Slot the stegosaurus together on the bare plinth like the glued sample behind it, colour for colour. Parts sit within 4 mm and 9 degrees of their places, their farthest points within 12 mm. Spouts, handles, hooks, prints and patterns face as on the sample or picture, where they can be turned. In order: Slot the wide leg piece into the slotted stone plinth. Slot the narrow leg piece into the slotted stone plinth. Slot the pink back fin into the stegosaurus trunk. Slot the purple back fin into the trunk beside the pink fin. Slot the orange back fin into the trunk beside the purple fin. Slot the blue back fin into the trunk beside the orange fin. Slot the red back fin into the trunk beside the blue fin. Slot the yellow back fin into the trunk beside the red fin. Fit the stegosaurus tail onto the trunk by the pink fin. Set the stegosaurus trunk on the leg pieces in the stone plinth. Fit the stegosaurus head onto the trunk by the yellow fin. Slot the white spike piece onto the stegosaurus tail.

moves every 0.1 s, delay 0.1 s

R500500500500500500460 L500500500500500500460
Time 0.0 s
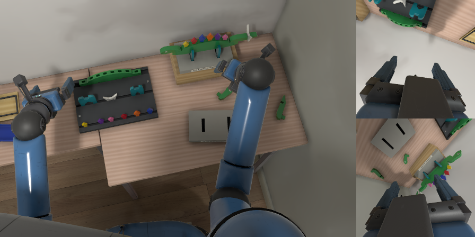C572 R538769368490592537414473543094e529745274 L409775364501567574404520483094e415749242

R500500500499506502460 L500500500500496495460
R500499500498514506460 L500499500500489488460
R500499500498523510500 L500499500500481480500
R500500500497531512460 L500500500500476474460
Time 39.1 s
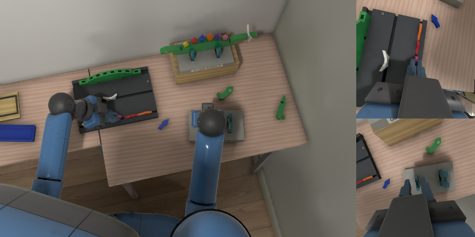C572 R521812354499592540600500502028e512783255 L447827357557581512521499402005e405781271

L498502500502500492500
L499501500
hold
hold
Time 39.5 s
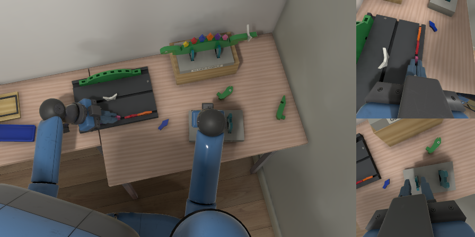C572 R521812354499592540600500502028e512783255 L446828357568572514521500402005e404782269

L500500500500500500521
hold
hold
hold
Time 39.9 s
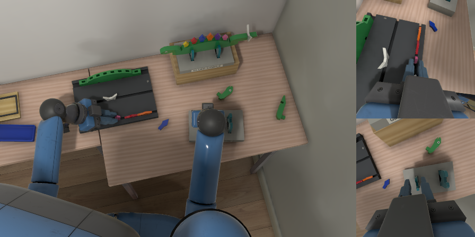C572 R521812354499592540600500502028e512783255 L446828357568572514521500402026e404782269

hold
hold
hold
hold
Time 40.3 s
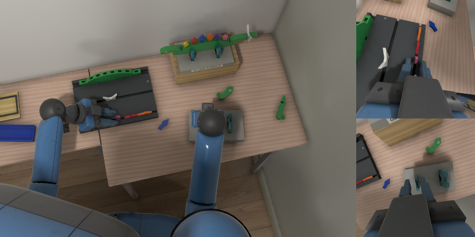C572 R521812354499592540600500502028e512783255 L446828357568572514521500402026e404782269

L503496500499500506500
L505492500498500512500
L506490501497500514500
L506490501497499514500
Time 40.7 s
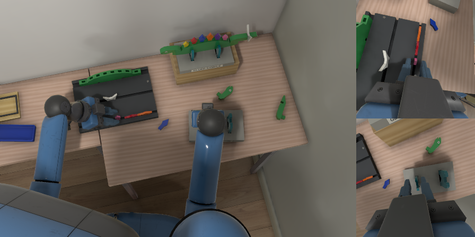C572 R521812354499592540600500502028e512783255 L447826357559580513521500402026e405782270

L506490501497499514500
L505491501497500513500
L503494501
L501498500500500502500
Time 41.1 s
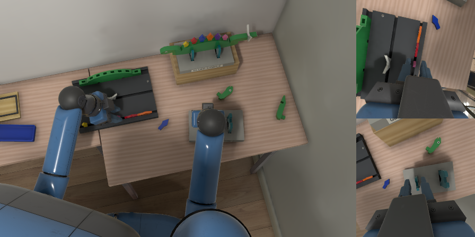C572 R521812354499592540600500502028e512783255 L450822358542590509522500402026e408780275

hold
hold
L499503500
L499507500499501500500
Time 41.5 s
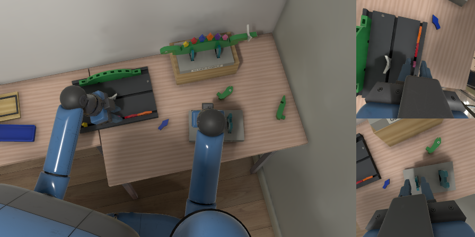C572 R521812354499592540600500502028e512783255 L450822358541591510522501402026e408780275

L500510500
L500511500500500500473
L500508500
L500503500
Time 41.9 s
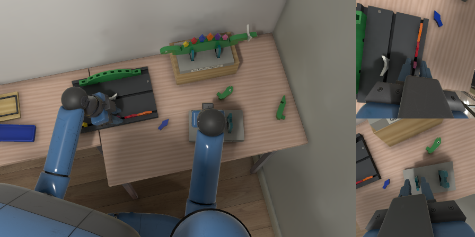C572 R521812354499592540600500502028e512783255 L449827358541591509521500402026e408780275

hold
hold
hold
hold
hold
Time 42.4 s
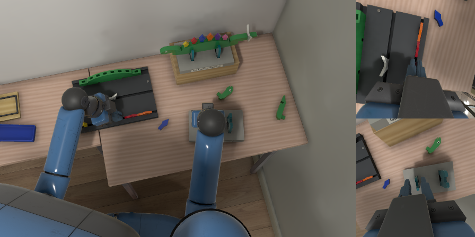C572 R521812354499592540600500502028e512783255 L449827358541591509521500402005e408780275

hold
L500491500
L500481502
L502476512
L504476524
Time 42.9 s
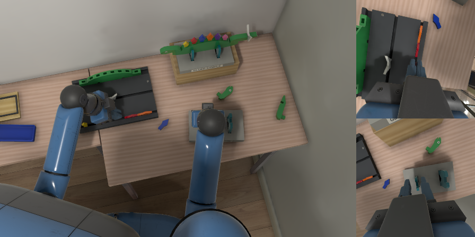C572 R521812354499592540600500502028e512783255 L450822359541591509521500402005e408780275

L506479534
L507483541
L507485545
L507487546
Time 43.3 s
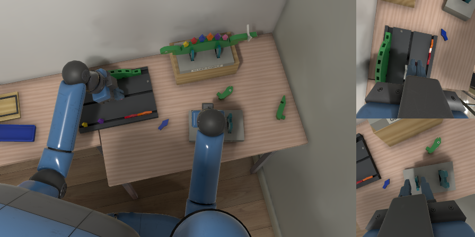C572 R521812354499592540600500502028e512783255 L452813375541591508521499402005e411775290

L508489545
L507493541
L506499533
L504505523
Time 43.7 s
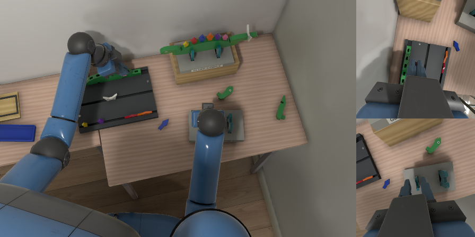C572 R521812354499592540600500502028e512783255 L456810395541591508521499402005e416760312

L502511513
L501514505
L500509501
L500503500
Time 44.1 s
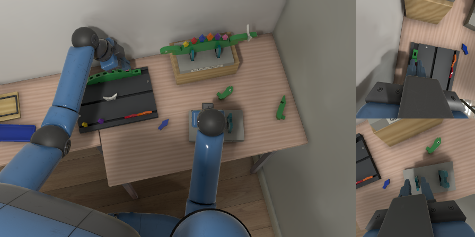C572 R521812354499592540600500502028e512783255 L456815399541591509521500402005e416757316

hold
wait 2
L500500500
L500502500
L500504501
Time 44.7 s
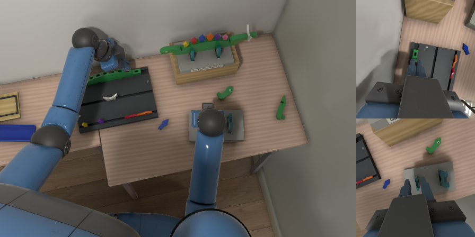C572 R521812354499592540600500502028e512783255 L456815399541591509521500402005e416757316

L500505501
L500505500
L500505499
L500506499
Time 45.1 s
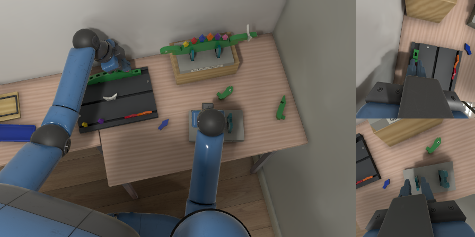C572 R521812354499592540600500502028e512783255 L456817399541591509521500402005e416756316

L500506499
L500506500
L500506500
L500505500
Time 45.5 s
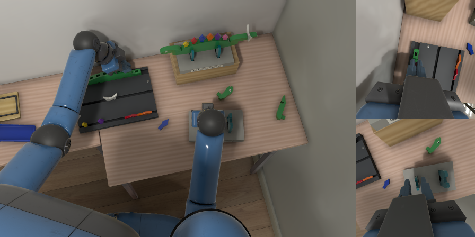C572 R521812354499592540600500502028e512783255 L456819399541591509521500402005e416756316

L500505500
L500505499
hold
hold
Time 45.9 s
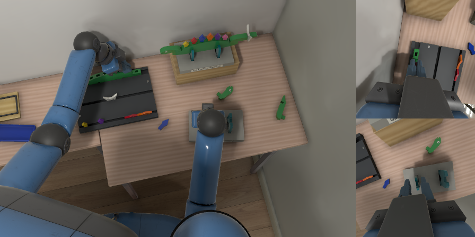C572 R521812354499592540600500502028e512783255 L456820399541591509521500402005e416756317

L500503499499500500521
L500501499
hold
hold
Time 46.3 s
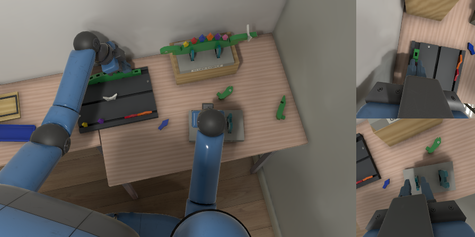C572 R521812354499592540600500502028e512783255 L456820399542591509521500402005e416756317

L501500500
hold
L500499500
hold
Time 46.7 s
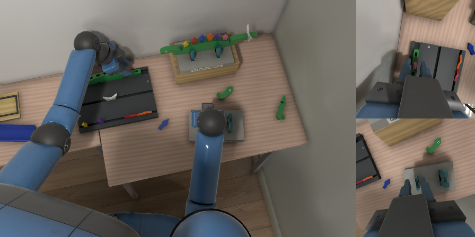C572 R521812354499592540600500502028e512783255 L456820399541591509521499402026e416756317

hold
hold
L500488500
L499478498
L496477490
